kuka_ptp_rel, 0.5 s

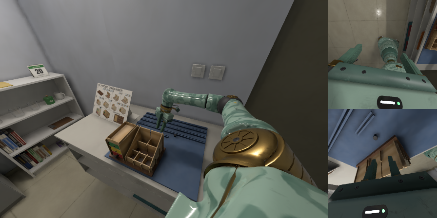R joints 48 76 -49 90 124 -92 -42, 439 -446 150, 8 32 -94, -98 22 -1, 32. L joints 143 45 -115 109 159 -110 92, 403 219 415, 0 0 -100, 0 -100 0, 110. Torso joints 378. Base. Head -51 33. Camera 109 -70 615, 52 -66 -54, -78 -62 0

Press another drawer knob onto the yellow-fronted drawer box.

R: PTP_REL {A1 -1.59, A2 -0.81, A3 0.01, A4 -2.15, A5 -0.43, A6 2.60, A7 -2.89}
L: PTP_REL {A1 -0.06, A2 -0.11, A3 0.01, A4 -0.15, A5 0.02, A6 -0.01, A7 -0.04}
